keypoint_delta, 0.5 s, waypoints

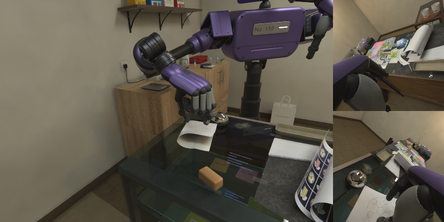R 98 348 710, 4 100 -3, 89 -5 -46, 36, tips 26 39 217, 26 125 219, 11 76 130, -17 70 115, -37 68 104. L 696 159 839, 0 100 0, -17 0 99, 168, tips 26 19 216, 37 -182 218, 7 -183 219, -22 -184 213, -49 -181 180. Camera 423, -3 39 92, 100 7 0

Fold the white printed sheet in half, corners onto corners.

R462528419501500501493502505t500499501i500500500m500500500r500500500l500500500 L500501499500499500499500500
